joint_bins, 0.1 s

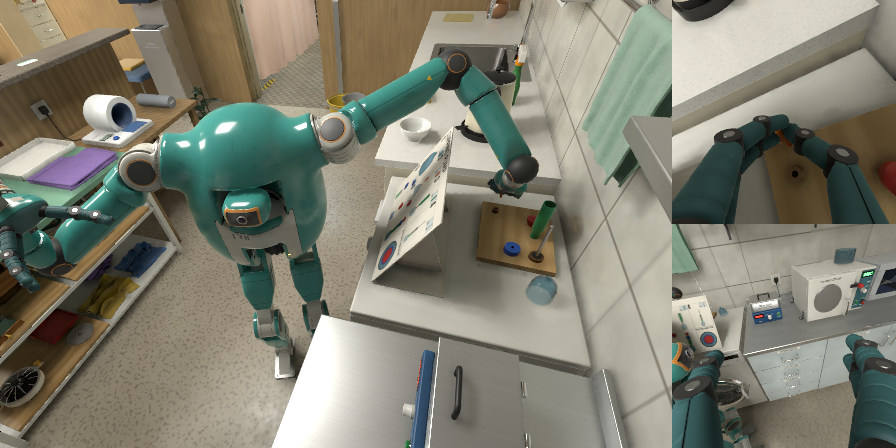R joints 29 55 48 131 -69 93 -87, 330 -278 372, 54 76 -37, 80 -60 -6, 126, tips 0 -75 146, 12 74 147, -12 74 147. L joints 69 124 -110 95 -96 74 24, 40 747 77, -56 31 -77, 73 64 -27, 0, tips 0 8 146, 12 -3 145, -12 -11 147. Torso joints 478. Base. Camera 791 148 777, -71 6 -70, 15 99 -7

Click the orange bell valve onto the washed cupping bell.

128 128 128 128 128 128 128 255 128 128 128 128 128 128 128 128 128 125 120 130 130 121 138 135 0 128 128 128 128 128 128 128 128 128 128 128 128 128
